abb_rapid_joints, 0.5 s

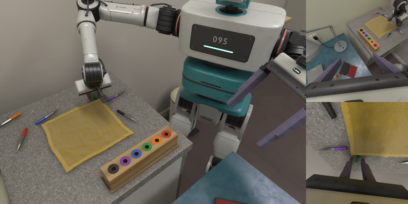R joints 113 66 -131 112 -95 103 -11, 317 -463 891, -34 -47 -82, 82 -58 -1, 32. L joints 136 67 -106 129 -70 64 -164, 409 152 1124, 42 -45 -79, -74 -68 0, 128. Torso joints 347. Base. Camera 834 122 1517, -65 -35 -68, -48 88 0
T_ROB_R: MoveAbsJ [112.6,65.5,-130.9,111.9,-95.3,102.5,-11.3], vmax, fine, tool0;
T_ROB_R: g_MoveTo 32.0;
T_ROB_L: MoveAbsJ [135.9,67.4,-105.7,129.2,-69.7,63.6,-163.8], vmax, fine, tool0;
T_ROB_L: g_MoveTo 128.0;
Set_torso [347.5];
Set_base [0.0,0.0,0.0];

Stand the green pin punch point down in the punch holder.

T_ROB_R: MoveAbsJ [112.4,65.3,-131.6,111.6,-95.7,101.5,-11.2], vmax, fine, tool0;
T_ROB_R: g_MoveTo 0.0;
